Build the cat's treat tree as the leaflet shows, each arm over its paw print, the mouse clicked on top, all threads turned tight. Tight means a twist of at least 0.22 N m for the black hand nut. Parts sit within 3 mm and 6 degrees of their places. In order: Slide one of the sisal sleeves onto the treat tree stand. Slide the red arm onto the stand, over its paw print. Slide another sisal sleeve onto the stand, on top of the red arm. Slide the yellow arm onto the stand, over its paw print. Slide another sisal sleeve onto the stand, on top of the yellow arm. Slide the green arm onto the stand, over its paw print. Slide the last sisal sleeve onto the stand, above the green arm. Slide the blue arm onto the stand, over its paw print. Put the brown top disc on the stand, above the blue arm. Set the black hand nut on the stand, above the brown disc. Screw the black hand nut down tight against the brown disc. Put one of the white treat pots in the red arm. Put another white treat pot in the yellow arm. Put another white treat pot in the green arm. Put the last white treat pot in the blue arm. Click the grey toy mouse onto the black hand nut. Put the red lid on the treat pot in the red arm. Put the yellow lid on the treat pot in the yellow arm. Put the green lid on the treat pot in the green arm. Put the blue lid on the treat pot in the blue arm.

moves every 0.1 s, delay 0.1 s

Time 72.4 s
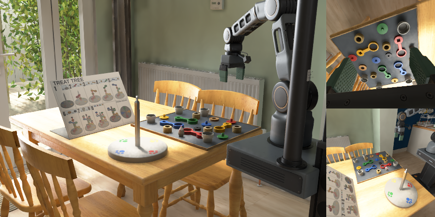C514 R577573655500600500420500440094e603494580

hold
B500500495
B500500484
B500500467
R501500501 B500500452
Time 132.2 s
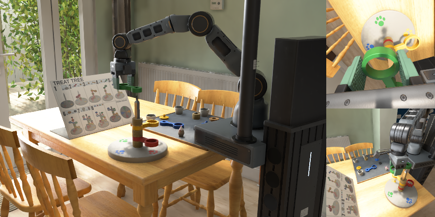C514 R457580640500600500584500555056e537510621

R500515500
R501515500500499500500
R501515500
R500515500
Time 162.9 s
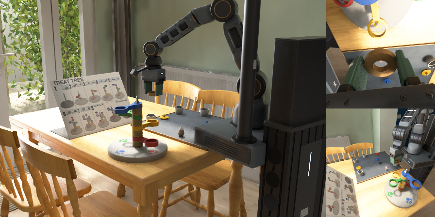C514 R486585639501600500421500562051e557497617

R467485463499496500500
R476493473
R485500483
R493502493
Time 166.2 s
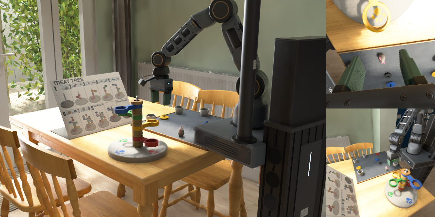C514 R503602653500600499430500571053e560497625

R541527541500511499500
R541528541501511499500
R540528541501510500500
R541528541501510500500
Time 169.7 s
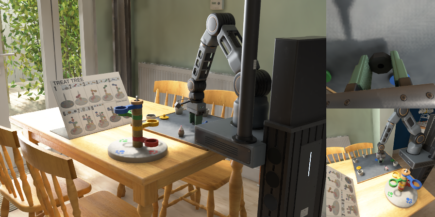C514 R539632689500600500441500581035e562508652

R475471475499459500500
R477477477499454500500
R480481480499453500500
R482484482500453500500
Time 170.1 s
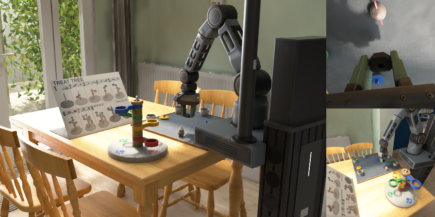C514 R529621679500600499404500527035e561502641

R482485484500453500500
R483485484499454500500
R484485484499453500500
R484485484500453500500
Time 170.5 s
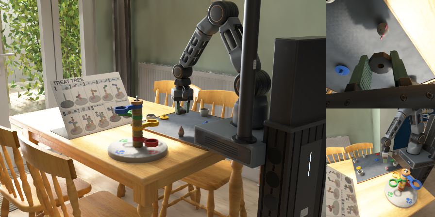C514 R522615672501600499406500465035e561500636

R483486484500454500500
R483485484500454500500
R483485484500453500500
R483485484499453500500
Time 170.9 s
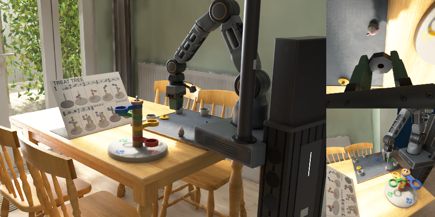C514 R514607664501600500462500408035e562497629

R484486484499453500500
R483485484500453500500
R483485484500453500500
R483486484499453500500
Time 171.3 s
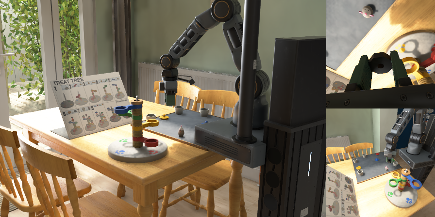C514 R506600657502600500533500406035e562496624

R484486484499454500500
R483485484500454501500
R483485484500453501500
R483485484500453500500
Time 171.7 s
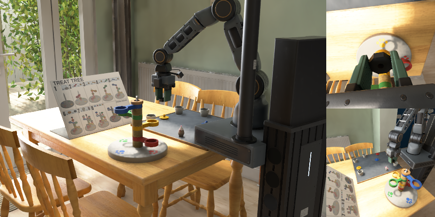C514 R499594650501600500587499451035e562495621

R483485484500454500500
R483485484500454500500
R483485483500453500500
R482485482499453500500
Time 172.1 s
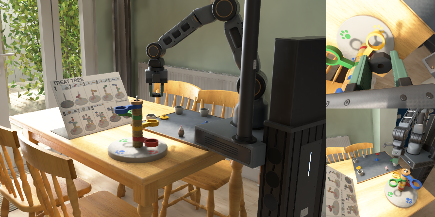C514 R491587642501600501598499521035e561495618

R480483481499454500500
R476480477500456500500
R473479473500460500500
R473484473500471500500
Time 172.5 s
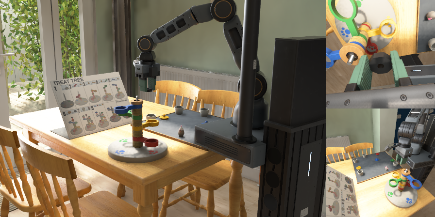C514 R480579632501600501563499578035e557496616

R475492476499482500500
R483503483499491501500
R491511491
R497508497500500500500
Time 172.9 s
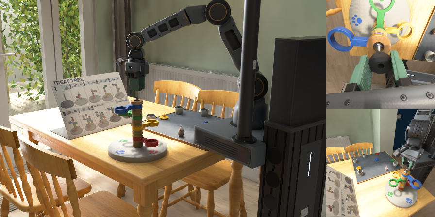C514 R473579624500600500549499587035e551499614

hold
hold
hold
R500502500
R500504500
